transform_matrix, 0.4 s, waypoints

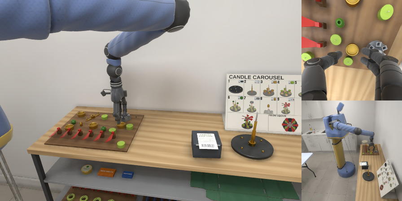R 752 -58 74, 1 0 -100, 93 36 1, 54, tips 0 -39 177, 15 37 178, -15 38 178. Base. Camera -92 -703 638, 80 43 -41, 45 -89 -5
matrix: -0.358 0.934 0.009 0.752 0.934 0.358 0.000 -0.058 -0.003 0.008 -1.000 0.074; gripper: 0.054; thumb: 0.000 -0.039 0.177; index: 0.015 0.037 0.178; middle: -0.015 0.038 0.178
base: 0.000 0.000 0.000

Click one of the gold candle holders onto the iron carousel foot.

matrix: -0.358 0.934 0.009 0.753 0.934 0.358 0.001 -0.058 -0.003 0.009 -1.000 0.047
